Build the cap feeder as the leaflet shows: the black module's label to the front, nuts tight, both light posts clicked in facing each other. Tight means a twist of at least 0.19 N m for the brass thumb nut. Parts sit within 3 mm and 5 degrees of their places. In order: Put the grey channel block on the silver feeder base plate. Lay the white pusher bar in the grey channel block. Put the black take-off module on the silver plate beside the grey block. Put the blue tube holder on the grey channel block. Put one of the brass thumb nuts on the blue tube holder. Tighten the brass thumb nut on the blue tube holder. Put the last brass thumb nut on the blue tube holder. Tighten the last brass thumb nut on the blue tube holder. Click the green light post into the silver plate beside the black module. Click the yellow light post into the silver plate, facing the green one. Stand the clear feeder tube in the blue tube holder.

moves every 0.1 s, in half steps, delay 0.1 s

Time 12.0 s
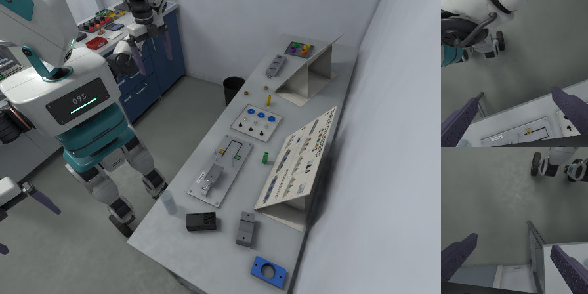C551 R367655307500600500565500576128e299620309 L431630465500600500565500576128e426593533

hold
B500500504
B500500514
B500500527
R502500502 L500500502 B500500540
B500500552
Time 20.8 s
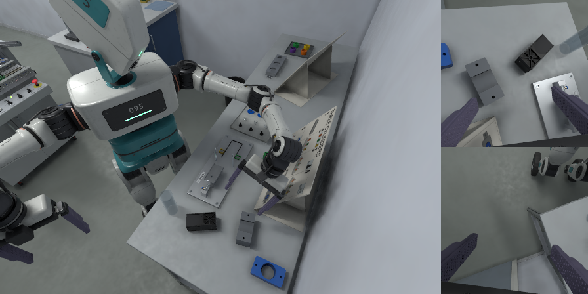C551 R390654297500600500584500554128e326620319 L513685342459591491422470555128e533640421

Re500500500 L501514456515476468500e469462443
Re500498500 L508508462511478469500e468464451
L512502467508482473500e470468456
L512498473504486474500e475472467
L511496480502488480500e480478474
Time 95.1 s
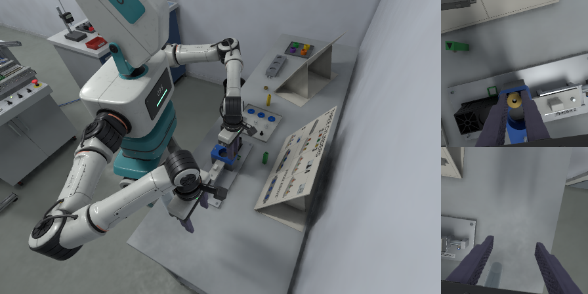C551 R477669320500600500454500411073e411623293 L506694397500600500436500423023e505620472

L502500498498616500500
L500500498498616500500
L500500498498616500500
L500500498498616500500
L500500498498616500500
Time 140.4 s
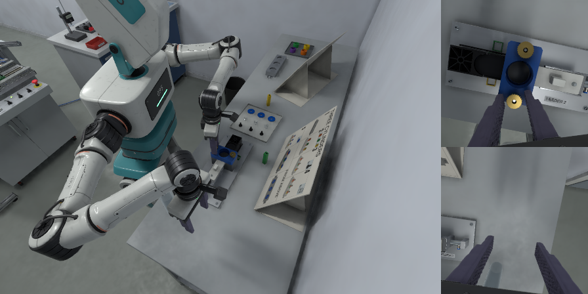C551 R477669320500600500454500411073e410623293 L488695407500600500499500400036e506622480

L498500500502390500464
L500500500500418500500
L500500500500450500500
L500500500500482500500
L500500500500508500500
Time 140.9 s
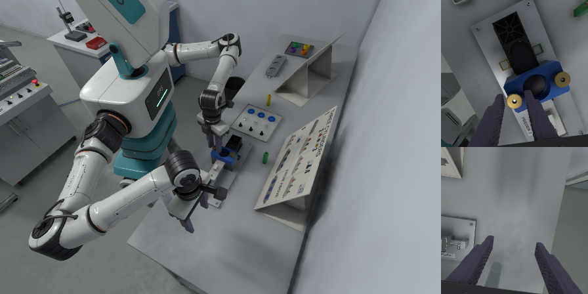C551 R477669320500600500454500411073e410623293 L487695407500600500574500433036e506619479

L500500500500530500500
L500500500500550500500
L500500500500578500500
L500500500500602500500
L500500500500614500500
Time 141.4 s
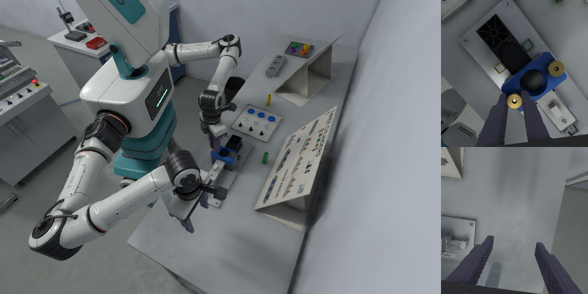C551 R477669320500600500454500411073e410623293 L487695407500600500545500411023e506620479

L500500500500616500500
L500500500500616500500
L500500500500616500500
L500500500500616500500
L500500498500616500500
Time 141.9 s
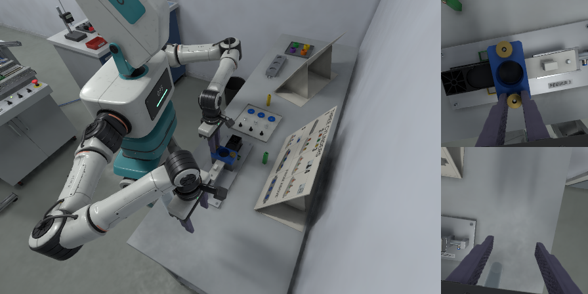C551 R477669320500600500454500411073e410623293 L487695407500600500441500419023e506624479

L500500498500616500500
L500500498500616500500e500500500
L500500498500616500500
L500500498500616500500
L500500498500616500500
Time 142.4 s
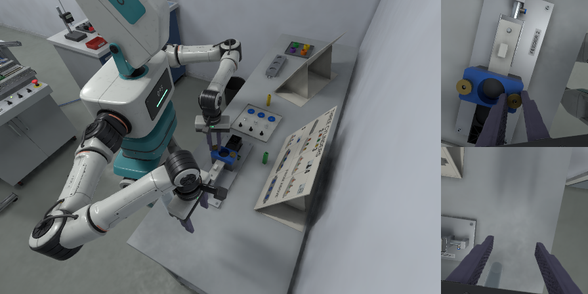C551 R477669320500600500454500411073e410623293 L488695407500600500401500516023e507625479

L500500498500616500500
L500500498500616500500
L500500498500616500500
L500500498500616500500
L500500498500616500500
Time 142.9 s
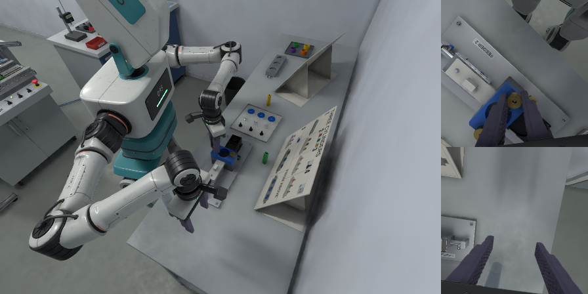C551 R477669320500600500454500411073e410623293 L488695407500600500459500591023e507628479

L500500500500616500500
L500500500500616500500
L500500500500616500500
L500500500500616500500
L500500500500616500500
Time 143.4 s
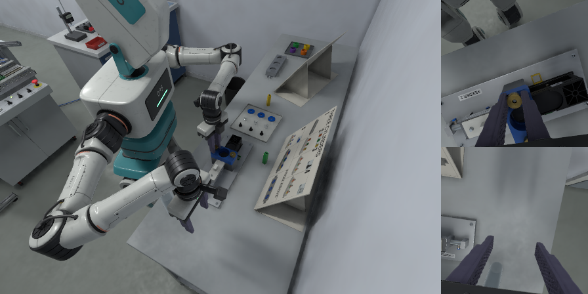C551 R477669320500600500454500411073e410623293 L488695407500600500571500570023e507629479

L500500500500610500500
L500500500500584500500
L500500500500552500500
L500500500500524500500
hold
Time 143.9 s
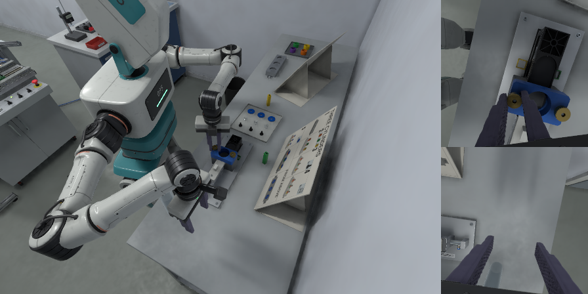C551 R477669320500600500454500411073e410623293 L487695407500600500600500492023e507631479

hold
L500500500500494500515e500494500
L500500500500484500512e500492500
L500500500500468500500
L500500500500450500500
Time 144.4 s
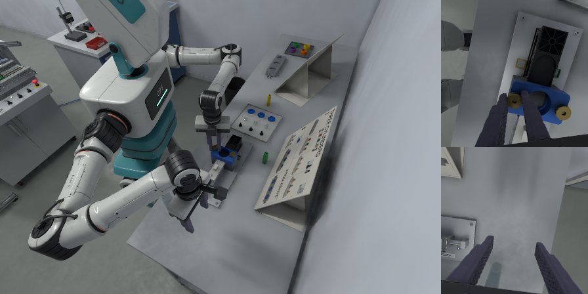C551 R477669320500600500454500411073e410623293 L487695407500600500600500495023e507630479

L500500500500422500500
L500500500500396500500
L500500500500386500500
L500500500500384500500
L500500500500384500500
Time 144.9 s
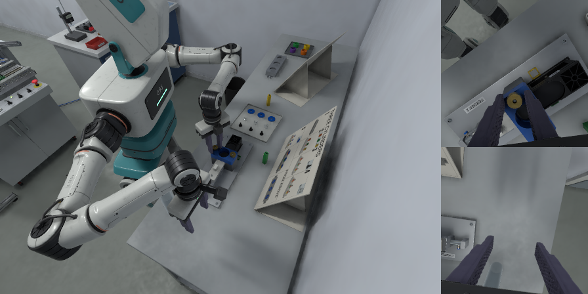C551 R477669320500600500454500411073e410623293 L488695407500600500574500567035e507629479

L498500500500384500500e500492500
Re500504500 L498500500500382500500
L500500500500382500500e498490500
Re500504500 L502500500500384500500
L502498500500384500500
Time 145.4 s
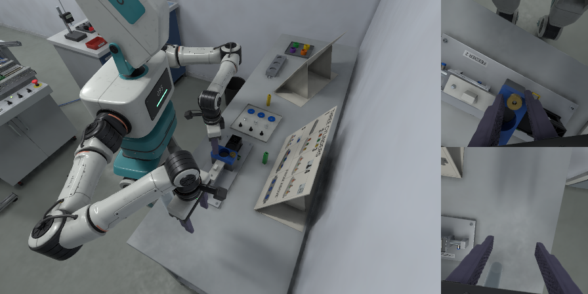C551 R477670320500600500454500411073e411624293 L487695407500600500473500596035e507628479

L500500500498382500500
L500502500498382500500
L500500500500384500500
L500500500500384500500
L500500500500384500500
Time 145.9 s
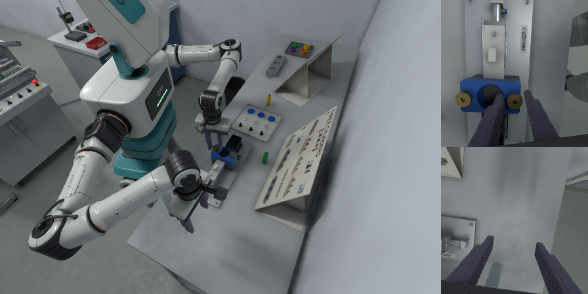C551 R477669320500600500454500411073e410623293 L488695407500600500402500518035e507625479

L500500500500384500500
L500500500500382500500
L500498500500382500500
L500498500500384500500
L500500500500384500500
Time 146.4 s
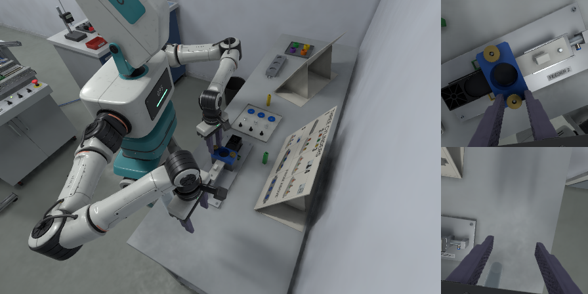C551 R477669320500600500454500411073e410623293 L487695407500600500440500420035e506623479

L500502500500384500500
L500500500500384500500
L500500500500382500500
L500500500500388500464
L498500500500416500500
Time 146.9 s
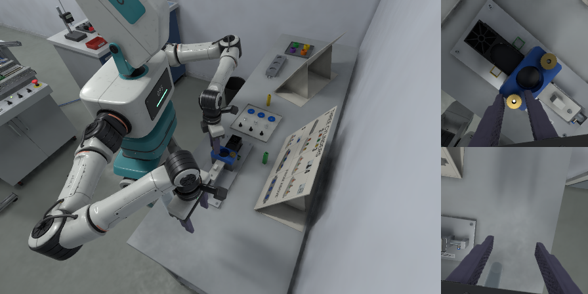C551 R477669320500600500454500411073e410623293 L488695407500600500545500411035e506621479

L498500500500448500500
L500500500500476500500
hold
hold
hold
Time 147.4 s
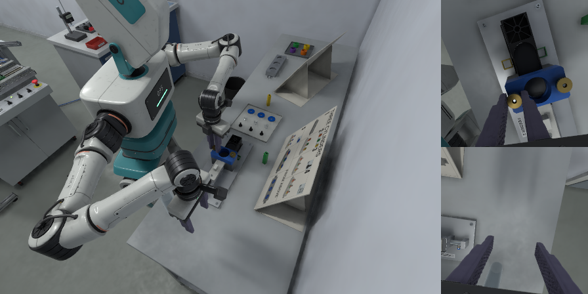C551 R477669320500600500454500411073e410623293 L487695407500600500580500439023e506619479

hold
L500500500500506500500
L500500500500514500500
L500500500500530500500
L500500500500548500500
L500500500500576500500
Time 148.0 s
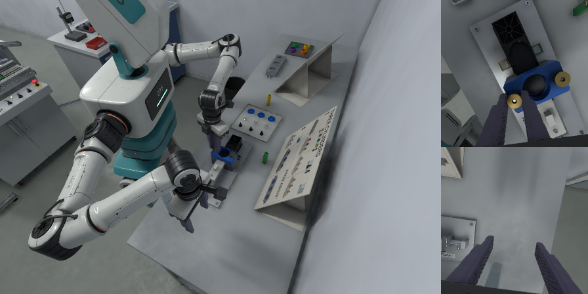C551 R477669320500600500454500411073e410623293 L487695407500600500568500427023e506620479

L500500500500602500500
L500500500500612500500
L500500500500614500500
L500500500500614500500
L500500500500614500500
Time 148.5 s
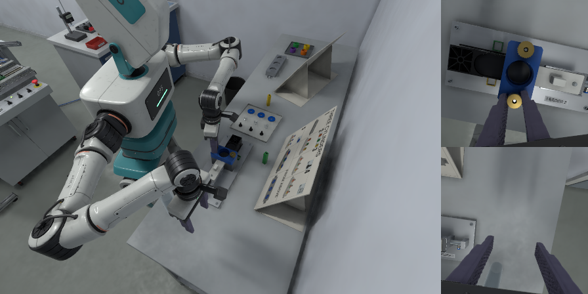C551 R477669320500600500454500411073e410623293 L487695407500600500488500401023e506623480

L500500500500614500500
L500500500500614500500
L500500498500614500500
L500500498500614500500
L500500498500614500500e500498500
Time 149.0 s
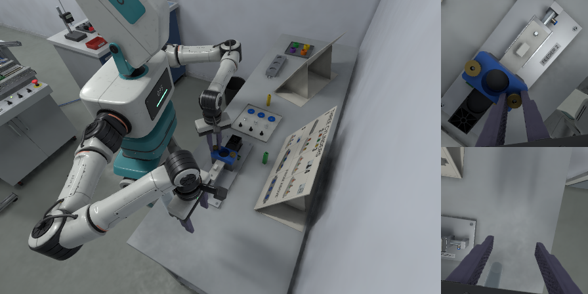C551 R477669320500600500454500411073e410623293 L487695407500600500403500475023e507626479

L500500498500614500500
L500500498500614500500
L500498498498614500500
L500498498498614500500
L500498498500614500500
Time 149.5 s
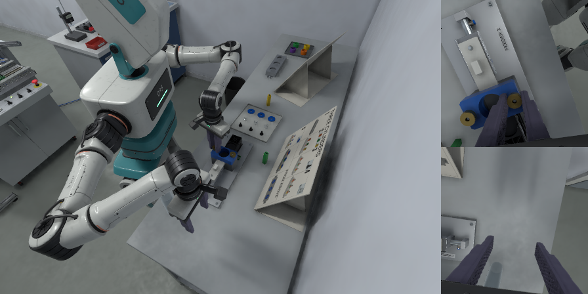C551 R477669320500600500454500411073e410623293 L488695407500600500424500565023e507627479

L500498498500616500500
L500498500500616500500
L502500500500616500500
L500500500500616500500
L500500500500616500500
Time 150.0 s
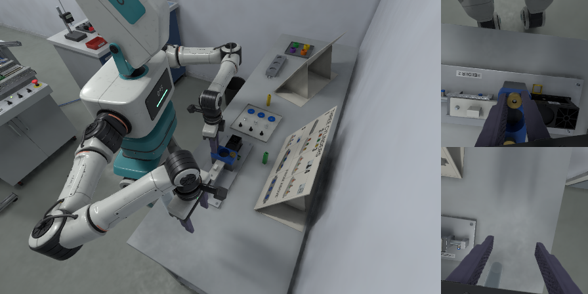C551 R477669320500600500454500411073e410623293 L488695407500600500532500595024e507629479

L500500500500616500500
L500500500500616500500
L500500500500610500500
L500500500500580500500
L500500500500548500500
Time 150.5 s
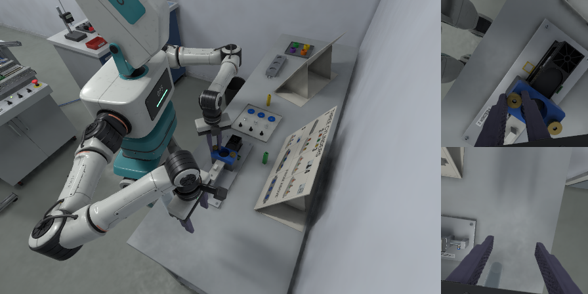C551 R477669320500600500454500411073e410623293 L488695407500600500598500521024e507630479

L500500500500526500500
L500500500500514500500
hold
hold
L500500500500500500514
L500500500500500500513
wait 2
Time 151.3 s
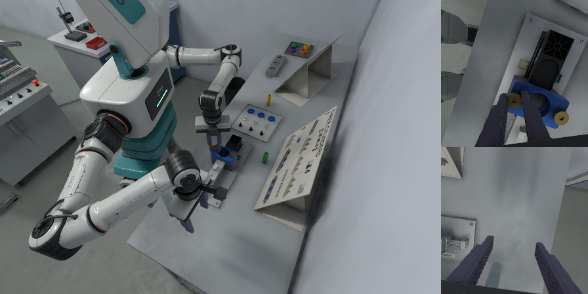C551 R477669320500600500454500411073e410623293 L488695407500600500600500504023e507630479

hold
hold
hold
hold
L500478500e500482500
Re502502500 L502456500e498468502
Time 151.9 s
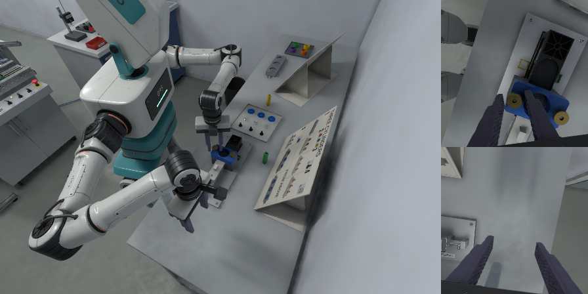C551 R477669320500600500454500411073e410623293 L487695407500600500600500504037e507630479

L520452500500490500500
L543460499500480500500
L573474496500468500500
L597494495500458500500
L610508496500456500500
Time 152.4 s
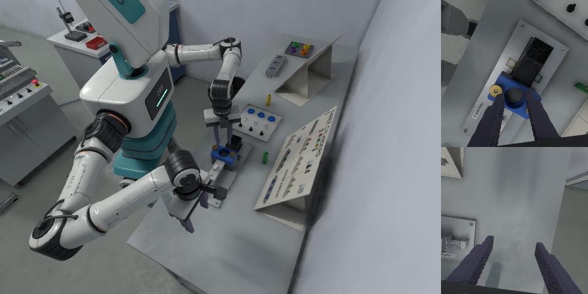C551 R477669320500600500454500411073e411623293 L500684406500600500597500522037e507624480

L612514496500456500500
L611518494500456498500
L609524494500458498500
L605530495500460498500
L593534494500466498500
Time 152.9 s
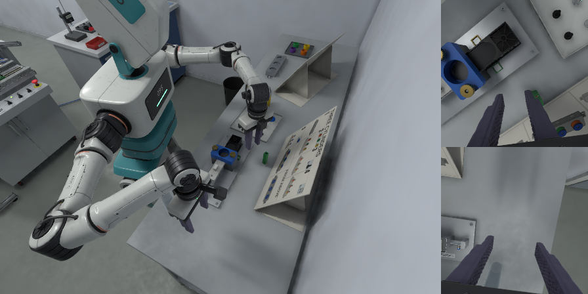C551 R477669320500600500454500411073e411623293 L530689405499600500580501560037e506626477

L565536496501478496500
L536534498501490496500
L516522497
L506508499
L502500500500500498500
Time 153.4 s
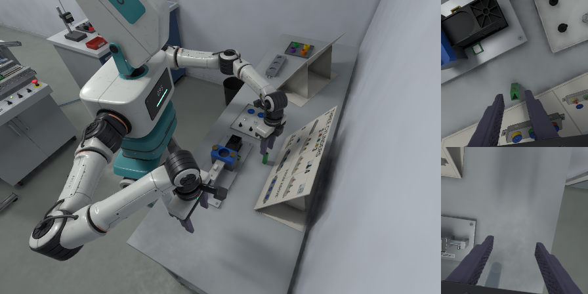C551 R477669320500600500454500411073e411623293 L542696404499600500571500571037e505630469

hold
L500504500
L500522500
L502542498
L502548498
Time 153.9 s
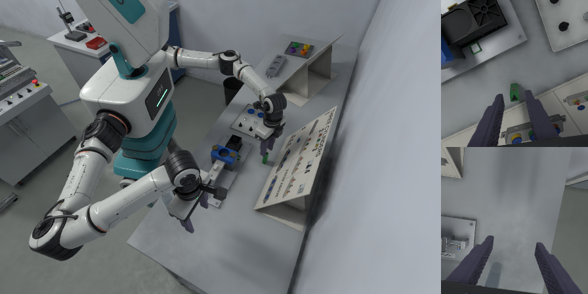C551 R477669320500600500454500411073e411623293 L542700404500600500571500571037e505631470

L500544500
L500526500
hold
hold
L500500500500500500463
L500500500
